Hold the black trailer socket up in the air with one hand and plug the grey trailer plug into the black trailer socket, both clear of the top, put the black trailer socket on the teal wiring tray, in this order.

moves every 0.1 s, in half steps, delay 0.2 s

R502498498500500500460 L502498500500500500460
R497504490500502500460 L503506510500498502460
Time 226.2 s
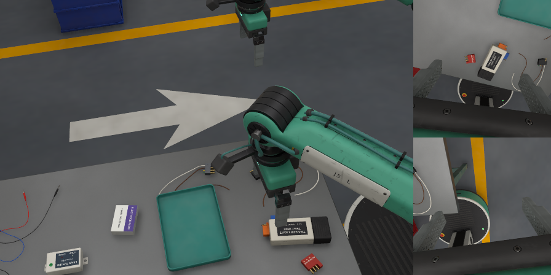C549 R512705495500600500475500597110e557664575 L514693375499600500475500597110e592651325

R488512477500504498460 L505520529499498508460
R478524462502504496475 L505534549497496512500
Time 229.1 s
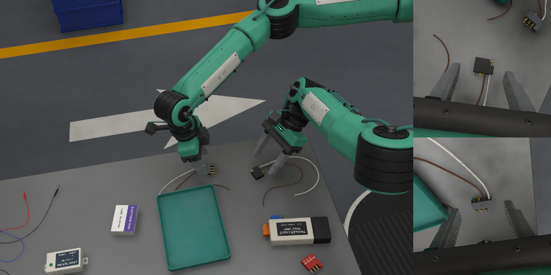C549 R479756443526597500502500600062e530688509 L517755441449581471451500587062e564669375

hold
R502500500500500500492 L502500500500500500492
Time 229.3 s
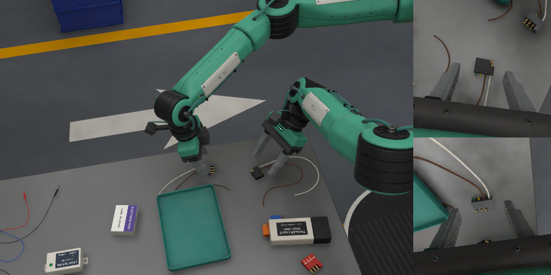C549 R479755443526597500502500600062e530688509 L517755441449581471451500587062e564669375

R502508500 L494506497
R504518500 L488516497
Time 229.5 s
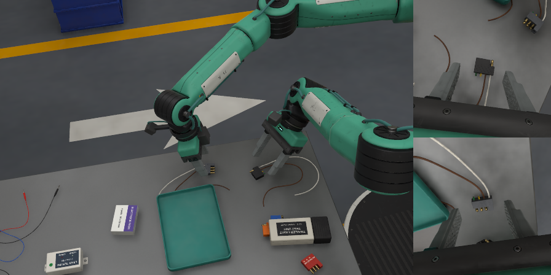C549 R479755443526597500502500600062e530688509 L517755441449581471451500587062e564669375

R504524500 L488524497500502500500
R502524500500502500490 L492526499502502500490
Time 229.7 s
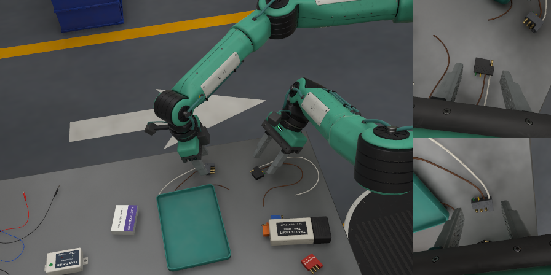C549 R479756443526597499502500600054e530689508 L516755441449581471451500587054e564670375

R502518498 L498522500
R504512498 L502516498
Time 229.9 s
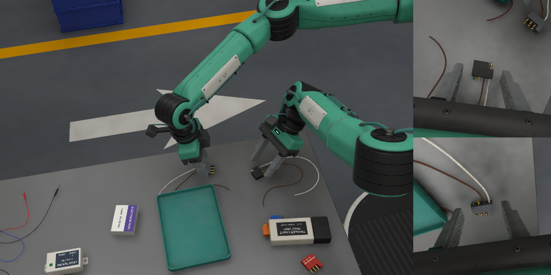C549 R479759443526597499502500600054e531690508 L514758440449581471451500587054e564672375

hold
L502500500
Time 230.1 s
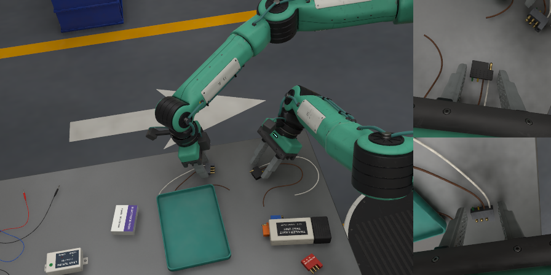C549 R479761443526597499503500600044e531691508 L514761440449581472451500587044e563674375

R502498500500500500460 L502498500500502500460
R502498500500500500460 L502498498500502500460
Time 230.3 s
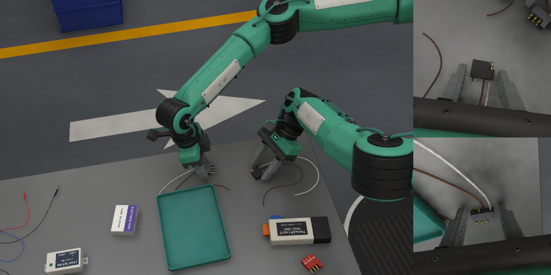C549 R479762443526597499503500600044e531692508 L514762440449581472451500587044e563675375

R502498498500500500490 L502498498500500500490
R502498498500500500490 L502498498500500500490
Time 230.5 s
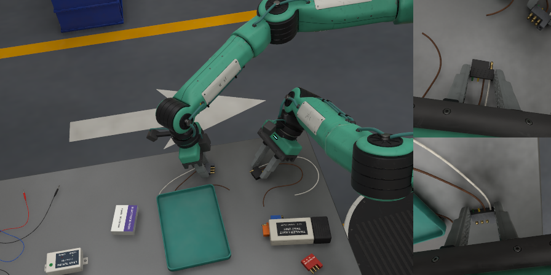C549 R479762443526597499503500600032e531692508 L514762440449581472452500588032e563675375

R504498498500500500490 L502498500500500500490e499496506
R504498500
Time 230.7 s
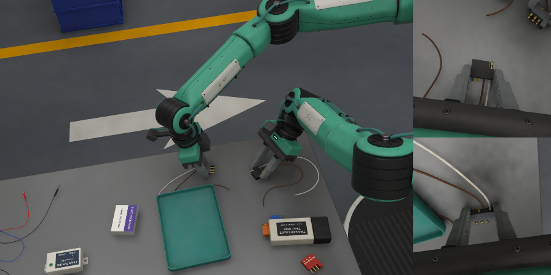C549 R479762443526597499503500600032e531692508 L514762440449581472452500588032e563675375

hold
hold
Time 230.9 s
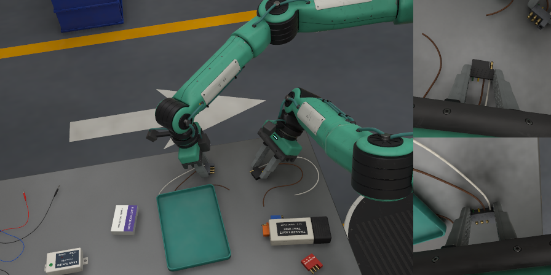C549 R479762443526597499503500600032e531692508 L514762440449581472452500588032e563674376

hold
hold
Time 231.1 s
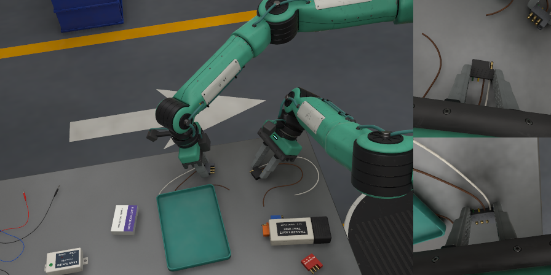C549 R479762443526597499503500600032e531692508 L514762440449581472452500588032e563674376

hold
R502486498 L502480498500504500500
R502472498500502500500 L500460498500510500500
R502460496500504500500 L494442495500520502500
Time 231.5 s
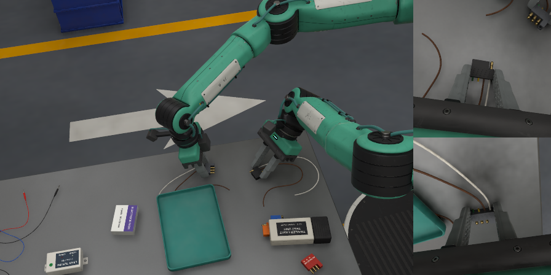C549 R479762443526597499503500600032e531692508 L514762440449581472452500588032e563674376

R502454496500506500500 L489436493500528500500
R499446494500508500500 L481434488500532500500e516456455
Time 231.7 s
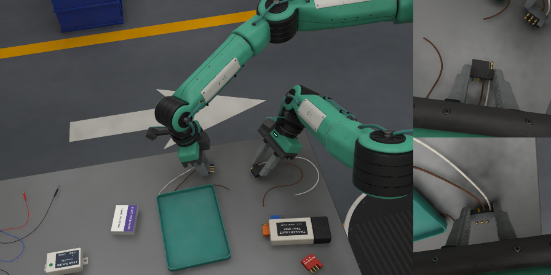C549 R479760443526597499504500600032e531691508 L514758440448581474455500589032e564671374

R497444492500508500500e499470486 L473438483500532500500e518458454
R497444488500508500500 L462442480502534500500e519468450
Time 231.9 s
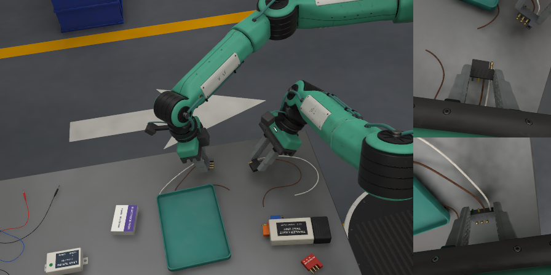C549 R479755442526597498506500600032e530688509 L512751440445581479465500594032e565667370

R495448485500506500500 L456450478502534500500
R494456483500506500500 L448460477500534500500
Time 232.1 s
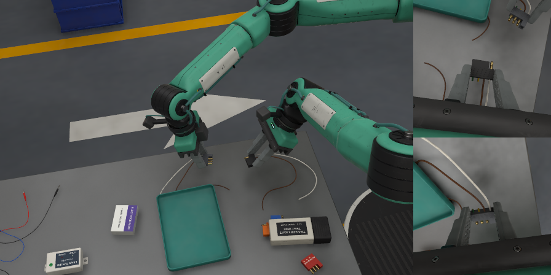C549 R478749442526596497509500600032e530685508 L509745438443581486477500597032e567662365

R494462483500506500500 L442470478500534500500
R496468484502506500500 L445480487502530502500e506508476
